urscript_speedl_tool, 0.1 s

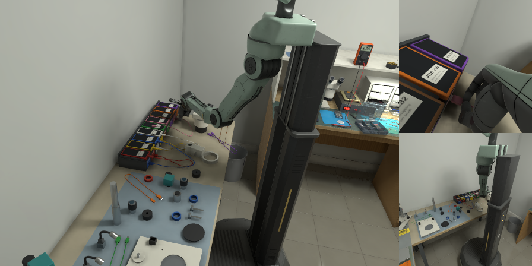R -68 967 1768, -24 97 5, 21 0 98, 0, tips 21 46 129, 25 63 132, 8 54 76, -14 51 67. Base. Camera 1745, 3 52 86, 100 -6 0

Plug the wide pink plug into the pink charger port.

speedl(in_tool([0.012, -0.003, 0.002, 0.00, 0.00, 0.00]), a=5)
rq_move(255)
set_thumb([0.000, 0.000, 0.000])
set_index([0.000, 0.000, 0.000])
set_middle([0.000, 0.000, 0.000])
set_ring([0.000, 0.000, 0.000])
set_base([0.000, 0.000, 0.00])
